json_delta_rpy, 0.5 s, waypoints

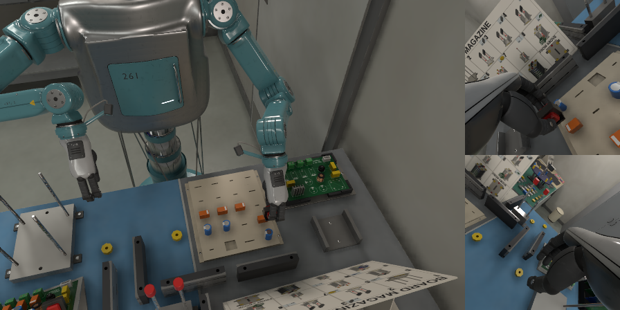R 445 -157 198, 0 0 -100, 100 0 0, 34, tips 15 23 124, 21 71 125, 4 71 125. L 542 273 84, 0 0 -100, -100 0 0, 25, tips 15 -27 124, 23 -67 125, 7 -67 125. Base. Camera 1000 47 892, -63 16 -76, 23 97 1

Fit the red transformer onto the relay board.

{"right": {"position": {"x": -0.1, "y": 0.0, "z": 0.1}, "rotation": {"roll": -0.1, "pitch": 0.0, "yaw": 0.0}, "thumb": {"thumb_x": 0.6, "thumb_y": -0.4, "thumb_z": 0.1}, "middle": {"middle_x": 0.0, "middle_y": 0.1, "middle_z": 0.4}}, "left": {"position": {"x": -63.3, "y": 196.1, "z": -1.5}, "rotation": {"roll": -0.2, "pitch": 0.5, "yaw": 0.4}, "grip": 0.11, "thumb": {"thumb_x": 1.1, "thumb_y": -15.6, "thumb_z": -4.3}, "index": {"index_x": -1.0, "index_y": 8.3, "index_z": -2.1}, "middle": {"middle_x": -0.4, "middle_y": 7.5, "middle_z": -2.6}}}
